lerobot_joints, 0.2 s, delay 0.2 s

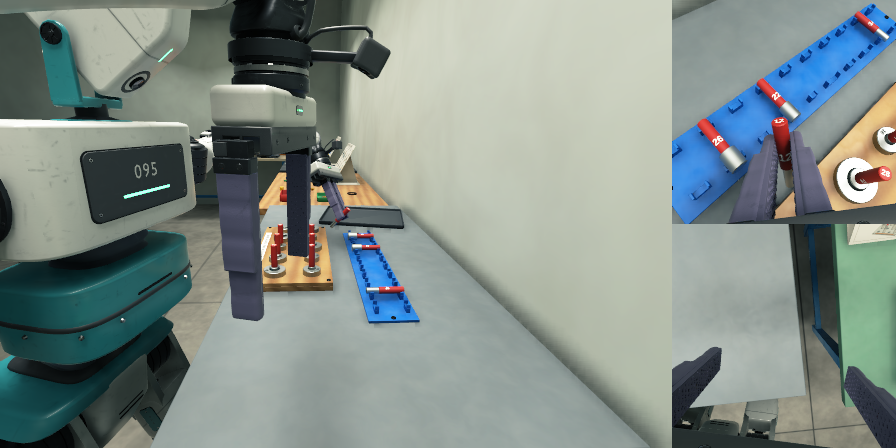R joints 120 37 -91 98 117 -103 64, 420 -160 225, 0 0 -100, 0 -100 0, 128. L joints 80 111 -78 101 -56 69 -32, 369 507 103, 47 -39 -79, -36 -90 23, 14. Torso joints 333. Base. Camera 533 -454 367, -18 94 -29, 98 19 2
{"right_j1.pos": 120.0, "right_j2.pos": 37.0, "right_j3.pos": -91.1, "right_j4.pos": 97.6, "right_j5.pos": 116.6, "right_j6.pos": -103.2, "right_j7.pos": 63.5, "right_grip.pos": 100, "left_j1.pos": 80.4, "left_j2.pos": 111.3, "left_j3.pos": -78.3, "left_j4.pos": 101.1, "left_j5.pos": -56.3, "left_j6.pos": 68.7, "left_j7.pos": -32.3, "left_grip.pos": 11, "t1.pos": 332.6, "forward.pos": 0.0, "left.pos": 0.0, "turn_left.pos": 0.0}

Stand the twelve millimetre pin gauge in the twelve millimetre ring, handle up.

{"right_j1.pos": 119.9, "right_j2.pos": 37.1, "right_j3.pos": -91.2, "right_j4.pos": 98.0, "right_j5.pos": 116.4, "right_j6.pos": -103.0, "right_j7.pos": 63.7, "right_grip.pos": 100, "left_j1.pos": 91.9, "left_j2.pos": 119.8, "left_j3.pos": -92.7, "left_j4.pos": 99.9, "left_j5.pos": -42.8, "left_j6.pos": 68.1, "left_j7.pos": -58.6, "left_grip.pos": 6, "t1.pos": 334.6, "forward.pos": 0.0, "left.pos": 0.0, "turn_left.pos": 0.0}
